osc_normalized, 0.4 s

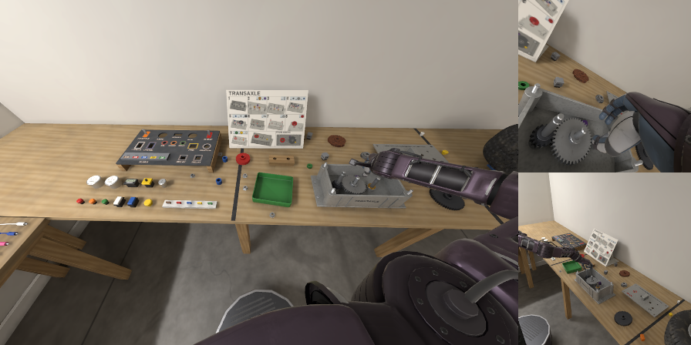R 380 -546 176, 9 -13 -99, 62 -77 16, 27, tips 13 23 103, 20 63 105, 5 63 104, -8 34 54, -18 33 49. Base. Head -20 50. Camera 122 -30 671, 60 -22 -77, -34 -94 0

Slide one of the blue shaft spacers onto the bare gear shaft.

[-0.009, -0.006, 0.006, 0.001, -0.003, 0.000, 0.03, 0.001, -0.042, 0.004, 0.000, 0.014, 0.005, 0.000, 0.017, 0.004, 0.000, 0.000, 0.010, 0.000, 0.000, 0.000, 0.190, 0.120, 0.000, 0.000, 0.000]
